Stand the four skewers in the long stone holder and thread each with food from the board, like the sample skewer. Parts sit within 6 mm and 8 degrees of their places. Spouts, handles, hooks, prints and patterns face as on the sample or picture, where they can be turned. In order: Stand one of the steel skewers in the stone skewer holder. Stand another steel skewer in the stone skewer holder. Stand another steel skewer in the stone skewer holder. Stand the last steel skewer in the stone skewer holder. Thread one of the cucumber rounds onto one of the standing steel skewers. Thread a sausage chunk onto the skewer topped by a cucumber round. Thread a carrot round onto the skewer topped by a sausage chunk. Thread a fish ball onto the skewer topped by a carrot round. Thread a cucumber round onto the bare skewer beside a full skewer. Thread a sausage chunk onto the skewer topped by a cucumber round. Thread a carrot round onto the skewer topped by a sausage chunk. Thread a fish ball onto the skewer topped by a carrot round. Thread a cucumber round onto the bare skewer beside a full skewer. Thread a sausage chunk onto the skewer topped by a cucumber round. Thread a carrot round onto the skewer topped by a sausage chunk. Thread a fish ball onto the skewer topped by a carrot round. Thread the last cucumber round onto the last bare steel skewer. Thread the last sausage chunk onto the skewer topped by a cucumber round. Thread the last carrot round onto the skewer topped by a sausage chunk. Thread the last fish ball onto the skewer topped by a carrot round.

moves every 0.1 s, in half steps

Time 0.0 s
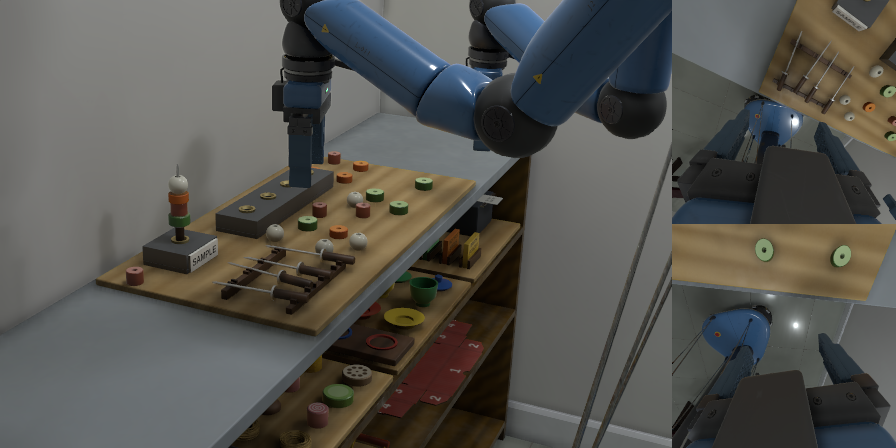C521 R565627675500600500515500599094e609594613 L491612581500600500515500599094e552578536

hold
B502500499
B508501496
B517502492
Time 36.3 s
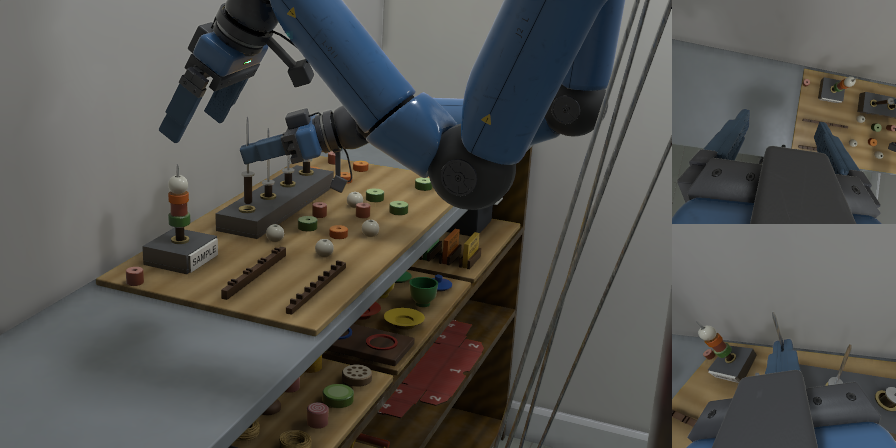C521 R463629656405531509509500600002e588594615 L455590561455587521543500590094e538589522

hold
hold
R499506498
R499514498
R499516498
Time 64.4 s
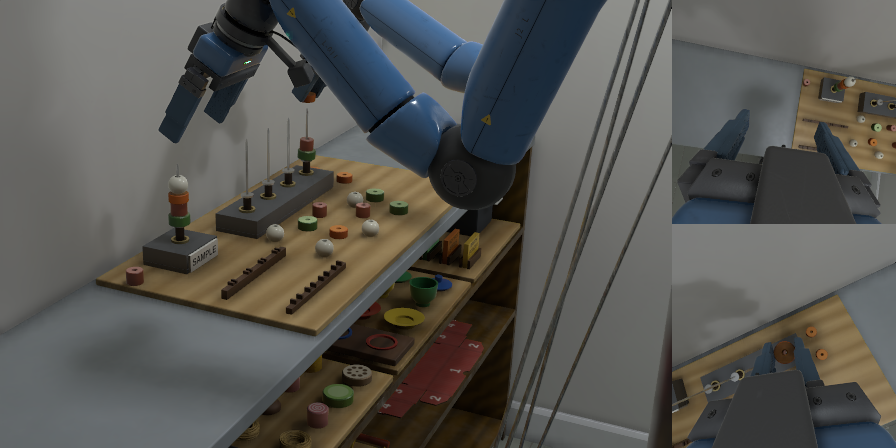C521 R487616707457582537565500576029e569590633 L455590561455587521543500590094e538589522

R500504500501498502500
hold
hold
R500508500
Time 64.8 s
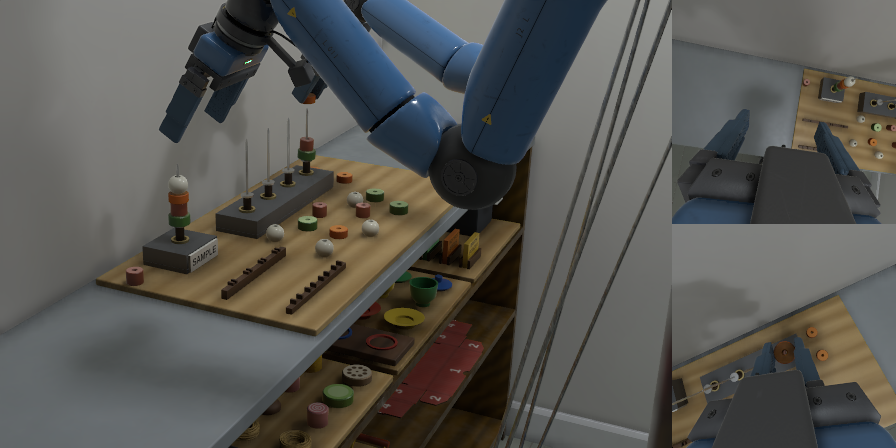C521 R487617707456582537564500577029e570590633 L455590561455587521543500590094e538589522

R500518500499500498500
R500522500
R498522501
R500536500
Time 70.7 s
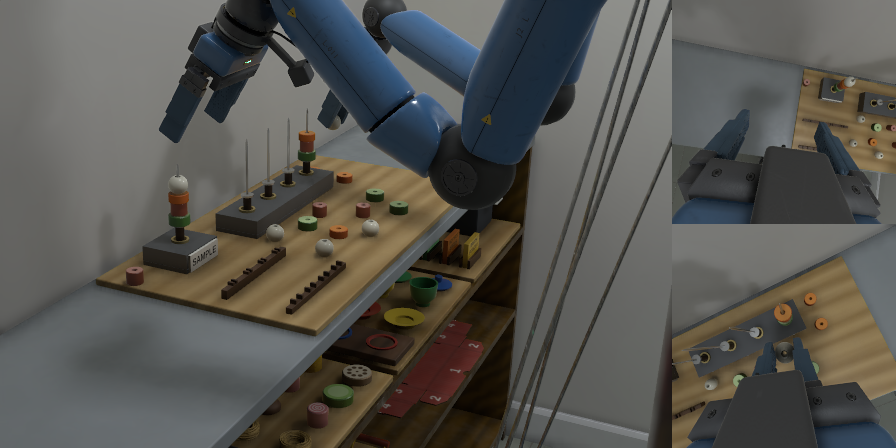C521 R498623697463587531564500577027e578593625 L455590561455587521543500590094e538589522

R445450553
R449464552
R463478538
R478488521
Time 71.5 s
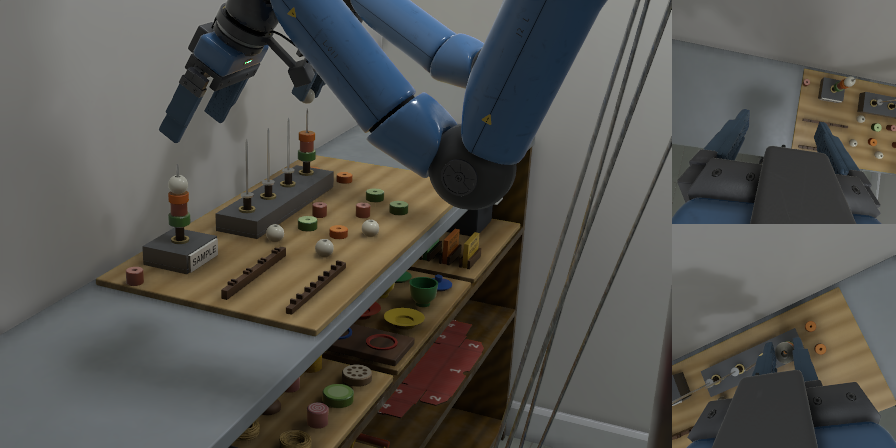C521 R487616708463587531564500577027e565588637 L455590561455587521543500590094e538589522

R502506499
R500514500
R500518500
R499520498501500502500
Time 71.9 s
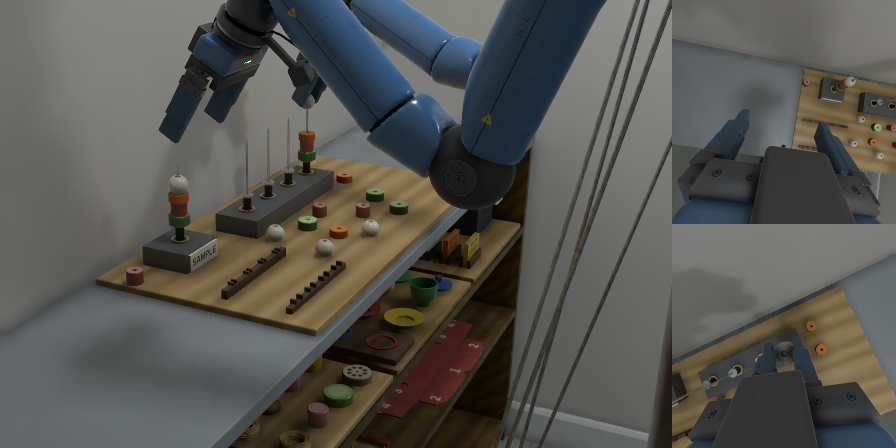C521 R487619708463587531564500577027e566588637 L455590561455587521543500590094e538589522

R501526497
R502532499
R502540499
R500542500
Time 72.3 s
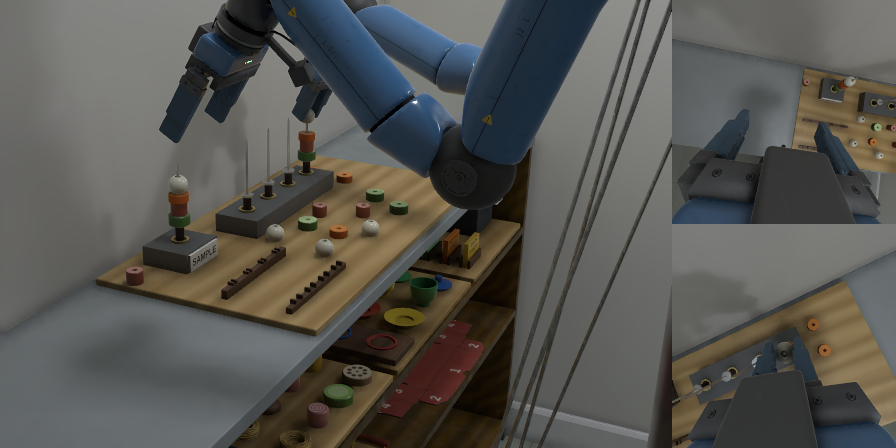C521 R487627707462587532564500576027e567589635 L455590561455587521543500590094e538589522

R500534500
R500522500
R500512500
hold
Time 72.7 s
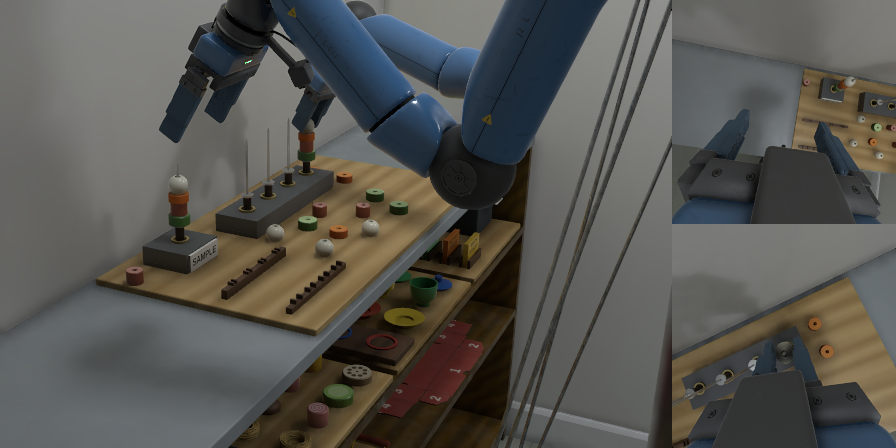C521 R487630707462587532564500577026e568589635 L455590561455587521543500590094e538589522

hold
hold
R500504500499500498515
R500502500
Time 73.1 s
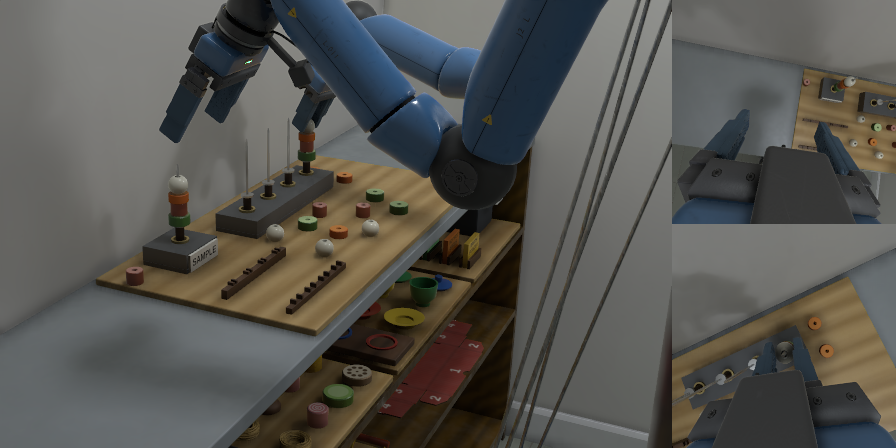C521 R487630707462587532564500577026e568589635 L455590561455587521543500590094e538589522

hold
R499500503
hold
hold
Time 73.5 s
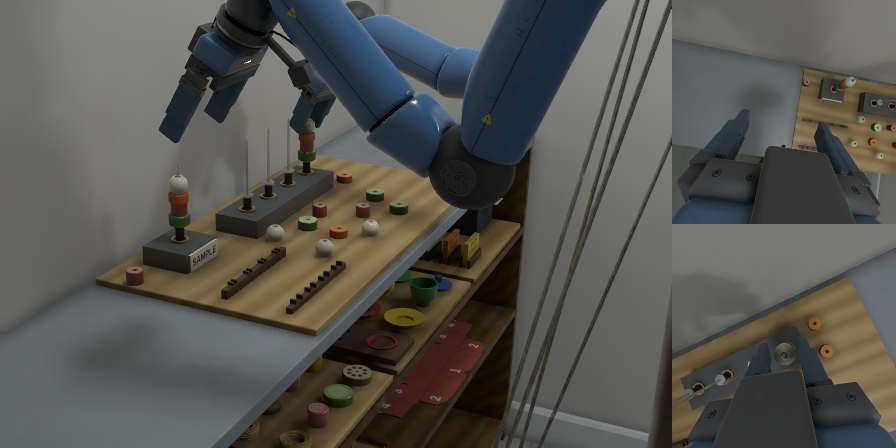C521 R487631707463587531564500577041e567589635 L455590561455587521543500590094e538589522

hold
hold
hold
R508498493
R518498487500500500505
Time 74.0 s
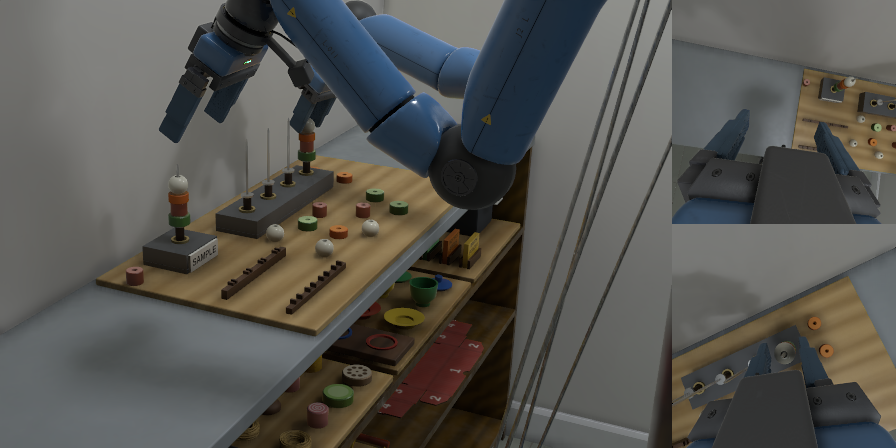C521 R488630707463587532564500577041e568589634 L455590561455587521543500590094e538589522

R536510478501496502500
R553522471501492504500
R564536471502488506500
R567546474504482505500
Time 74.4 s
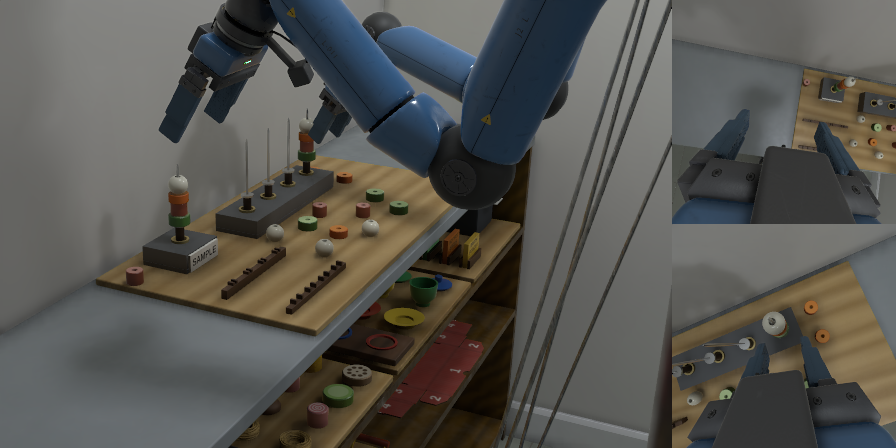C521 R496634702460586531561500579046e578592626 L455590561455587521543500590094e538589522

R570554476504480505500
R569554478505482507500
R561550481504484505500
R553542482501486504500
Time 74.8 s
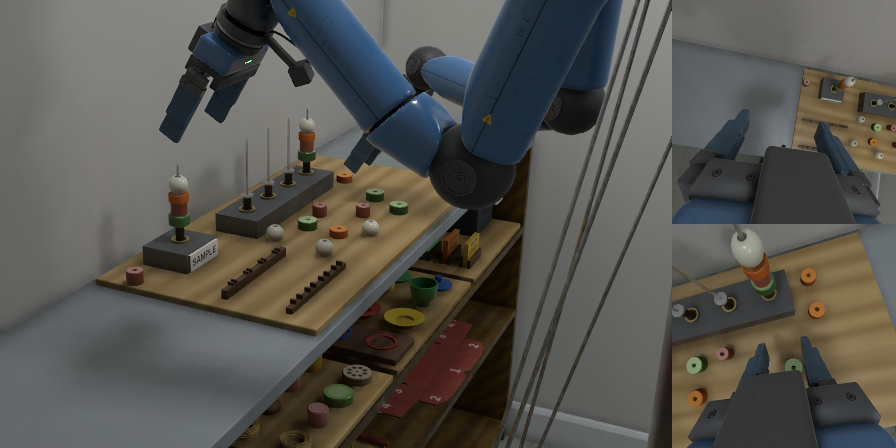C521 R513647697451583526548500588046e588594616 L455590561455587521543500590094e538589522

R537530486501490504500
R522518491501494502500
R510508498
hold
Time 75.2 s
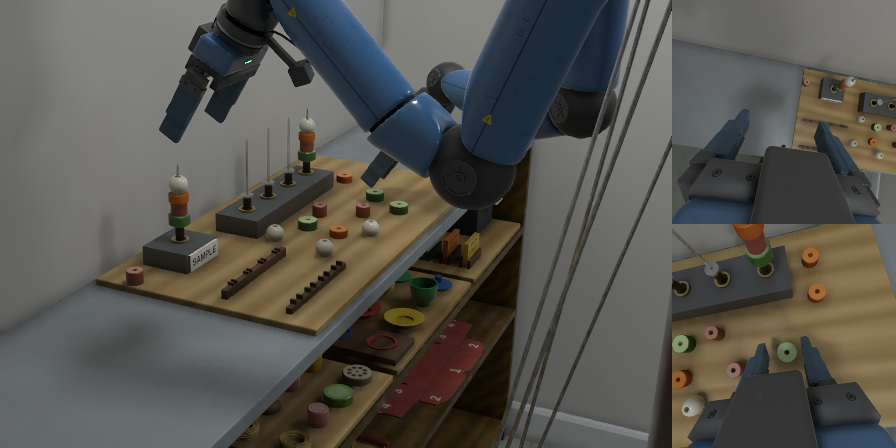C521 R519651694448582524543501590046e591594613 L455590561455587521543500590094e538589522

R500500500
hold
hold
R500506500
R500514500
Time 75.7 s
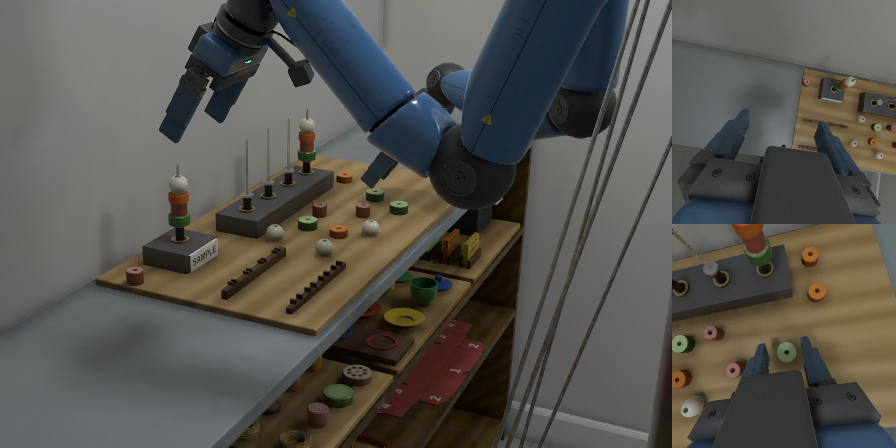C521 R519652695448582524543501590046e591594613 L455590561455587521543500590094e538589522

R500524500
R500528500503498501481
R501524502
R500518500500500500500
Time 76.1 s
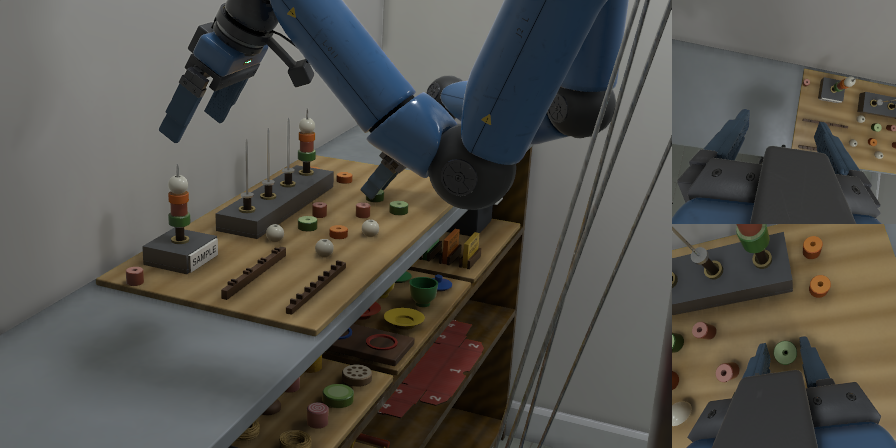C521 R519658695448582524542500591037e590594613 L455590561455587521543500590094e538589522

R500510500
hold
hold
hold
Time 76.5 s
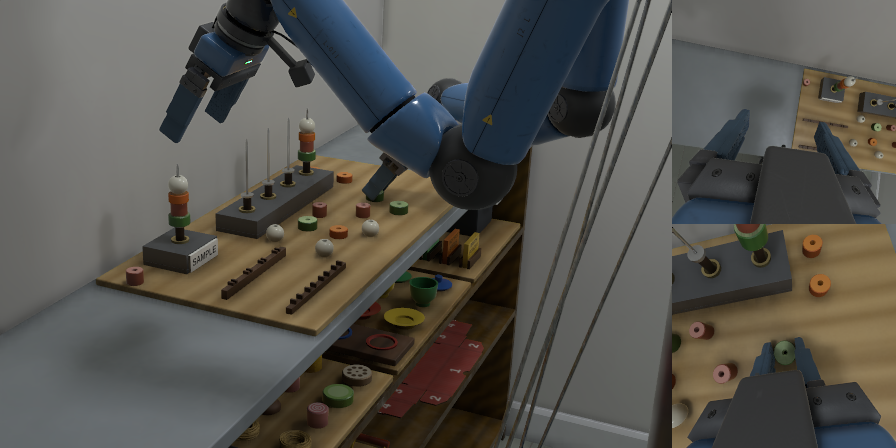C521 R519658695447581525542500591031e590594613 L455590561455587521543500590094e538589522

hold
hold
R502496499
R499482498
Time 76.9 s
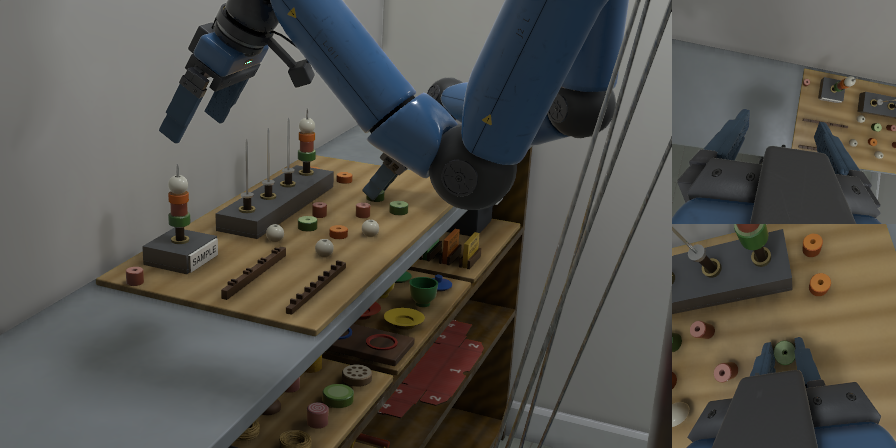C521 R519658695448582524542500591031e590594613 L455590561455587521543500590094e538589522

R489456498500502500500
R479436495500504500500
R466424489500504500500
R454420485500506500500
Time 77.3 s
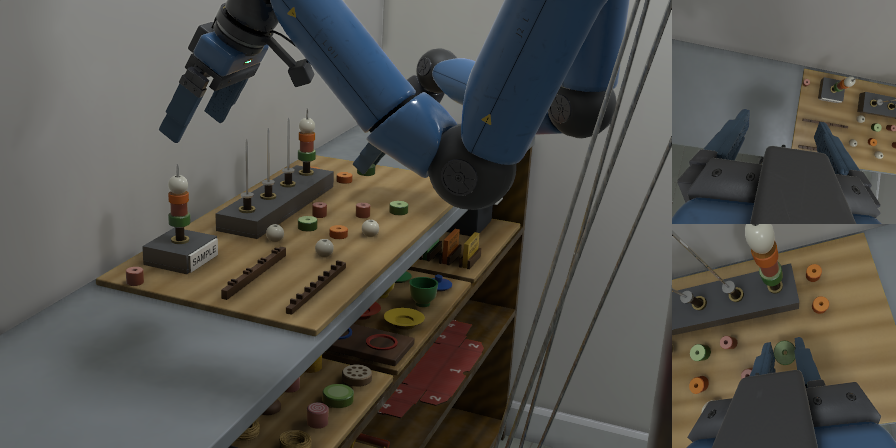C521 R513643693449582526545500589031e591594613 L455590561455587521543500591094e538589522

R447422486500508500500
R443426485500508500500
R440428484498508501500
R438432483499508503500
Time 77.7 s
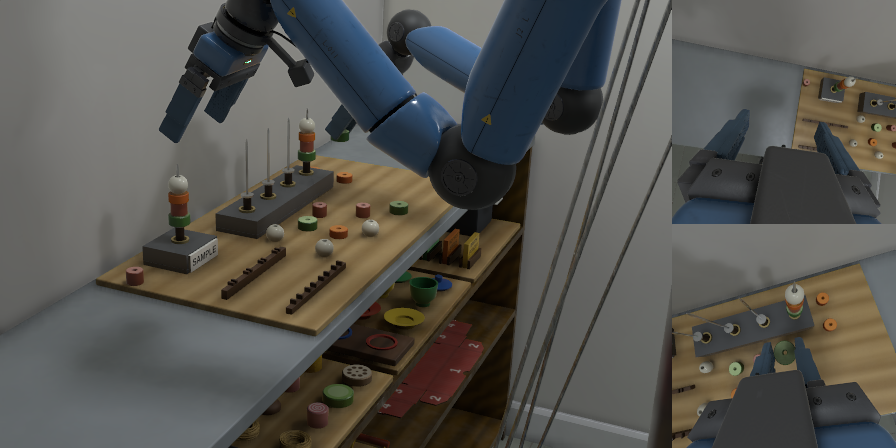C521 R500626690451582529551500586031e587594617 L455590561455587521543500591094e538589522

R432436483501508502500
R429444487500508500500
R429462499500506500500
R434482512500506500500
